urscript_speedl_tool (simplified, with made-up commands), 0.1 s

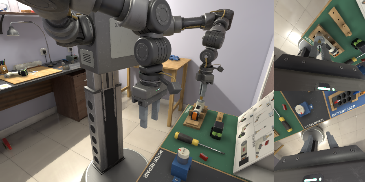R 40 282 435, 0 100 0, -64 0 -76, 46. L 362 371 839, 0 100 0, 0 0 -100, 15. Base. Camera 1291, 0 39 92, 100 -1 0

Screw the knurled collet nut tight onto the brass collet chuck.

right: speedl(in_tool([0.000, 0.000, 0.000, 0.00, 0.00, 0.00]), a=5)
right: rq_move(148)
left: speedl(in_tool([-0.002, 0.003, 0.001, -0.02, -0.05, 2.15]), a=5)
left: rq_move(255)
set_base([0.000, 0.000, 0.00])
